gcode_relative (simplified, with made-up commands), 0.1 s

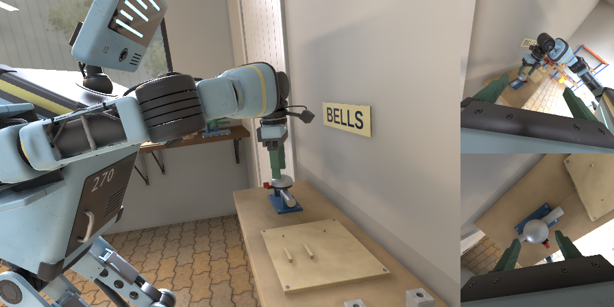R 565 16 98, 0 0 -100, -20 -98 0, 70. L 403 256 267, 51 -84 -18, -76 -55 35, 110. Base. Camera 558 -683 315, -16 96 -23, 98 13 -13

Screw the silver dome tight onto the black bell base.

T1 G91 G1 X-12.2 Y-3.2 Z14.1
